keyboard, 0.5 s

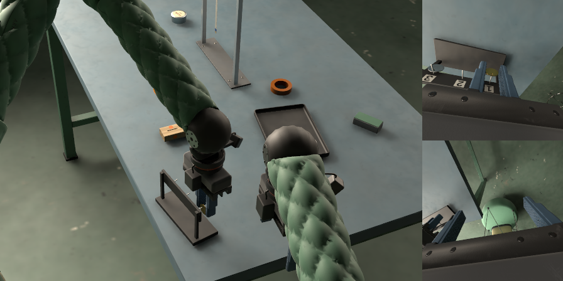R 145 958 835, 0 100 0, 32 0 -95, 110. L 16 1082 1032, 0 100 0, 56 0 -83, 24. Camera 1152, 2 66 75, 100 -2 0

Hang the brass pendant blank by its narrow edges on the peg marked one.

L> a7 s5 x6
